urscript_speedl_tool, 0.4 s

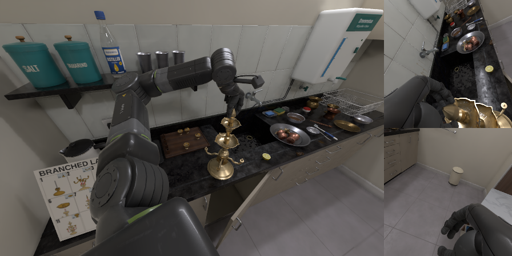R 487 445 -642, -9 94 32, 96 0 29, 19, tips 15 30 124, 23 64 125, 7 64 125, -10 40 66, -22 39 59. L 169 282 461, -1 100 -1, -68 -1 -73, 27, tips 14 -26 124, 24 -69 126, 6 -67 125, -10 -42 57, -22 -41 52. Base. Head 57 38. Camera 666, 0 61 79, 100 0 0

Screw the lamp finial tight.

speedl(in_tool([-0.002, 0.001, 0.001, 0.00, 0.00, 0.00]), a=5) # right
rq_move(204) # right
set_thumb([0.000, 0.000, 0.000]) # right
set_index([0.000, 0.000, 0.000]) # right
set_middle([0.000, 0.000, 0.000]) # right
set_ring([0.000, 0.000, 0.000]) # right
set_little([0.000, 0.000, 0.000]) # right
speedl(in_tool([0.002, 0.001, 0.000, 0.00, 0.00, -1.20]), a=5) # left
rq_move(211) # left
set_thumb([0.003, -0.012, 0.000]) # left
set_index([-0.003, 0.017, 0.000]) # left
set_middle([0.000, 0.012, 0.002]) # left
set_ring([0.000, 0.002, 0.022]) # left
set_little([0.002, 0.006, 0.018]) # left
set_base([0.000, 0.000, 0.000])
set_head([0.00, 0.00])
